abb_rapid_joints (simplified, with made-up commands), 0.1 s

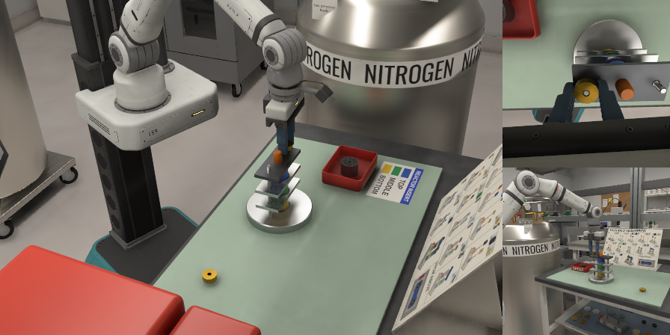R joints -1 35 80 0 66 154, 668 14 166, -1 0 -100, 46 -89 -1, 29. Torso joints 496. Base. Camera 1519 -741 900, -65 50 -57, 64 77 -5
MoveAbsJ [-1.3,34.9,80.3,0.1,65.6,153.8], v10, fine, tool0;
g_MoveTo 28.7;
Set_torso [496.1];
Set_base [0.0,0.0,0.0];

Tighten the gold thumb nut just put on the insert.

MoveAbsJ [-1.2,34.9,80.3,0.3,65.5,167.7], v10, fine, tool0;
g_MoveTo 16.1;
